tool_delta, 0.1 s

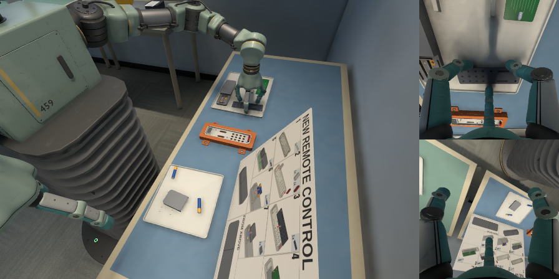R -252 305 106, 0 100 0, 39 0 92, 142, tips 0 -82 147, 71 41 147, -71 41 147. L 128 579 709, 0 100 0, 97 0 24, 66, tips 0 42 147, 36 -21 146, -35 -20 146. Base. Camera 598, -4 75 66, 100 6 0

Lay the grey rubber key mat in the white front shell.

R500500500 L500500500500500500495t500496500i497502500m503502500 B500500500
